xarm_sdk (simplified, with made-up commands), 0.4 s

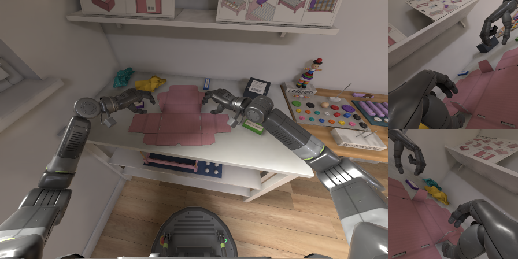R 576 -68 104, 39 38 -84, 60 59 54, 39, tips 15 20 124, 24 74 125, 6 74 125, -10 40 66, -21 39 60. L 577 210 104, 39 -39 -84, -58 60 -55, 40, tips 15 -19 124, 24 -75 125, 6 -74 125, -10 -40 67, -22 -39 59. Base. Head 0 46. Camera 131 0 514, 61 0 -79, 0 -100 0
right.set_servo_cartesian([575.7, -68.4, 103.8, 147.0, 0.1, 134.3])
right.set_gripper_position(346)
right.move_thumb(15.0, 19.8, 124.2)
right.move_index(23.5, 74.0, 125.4)
right.move_middle(6.0, 73.9, 125.3)
right.move_ring(-9.8, 40.1, 66.2)
right.move_little(-21.3, 39.0, 59.7)
left.set_servo_cartesian([576.9, 210.4, 104.0, -146.9, 0.4, -135.5])
left.set_gripper_position(354)
left.move_thumb(15.1, -19.4, 124.3)
left.move_index(23.9, -74.6, 125.2)
left.move_middle(6.1, -74.2, 125.4)
left.move_ring(-10.0, -40.0, 66.6)
left.move_little(-21.6, -38.7, 59.3)
base.move(0.0, 0.0, 0.0)
head.move(0.0, 45.7)

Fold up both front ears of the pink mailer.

right.set_servo_cartesian([493.1, -99.1, 67.0, 147.3, -0.2, 134.5])
right.set_gripper_position(349)
right.move_thumb(15.3, 20.1, 124.5)
right.move_index(23.6, 73.6, 125.5)
right.move_middle(6.0, 74.0, 125.4)
right.move_ring(-9.8, 40.4, 66.0)
right.move_little(-20.8, 38.9, 58.9)
left.set_servo_cartesian([494.2, 241.8, 66.8, -147.1, 0.0, -135.7])
left.set_gripper_position(351)
left.move_thumb(15.9, -19.9, 124.0)
left.move_middle(6.1, -74.1, 125.9)
left.move_ring(-10.0, -40.0, 66.7)
left.move_little(-21.3, -38.5, 60.1)
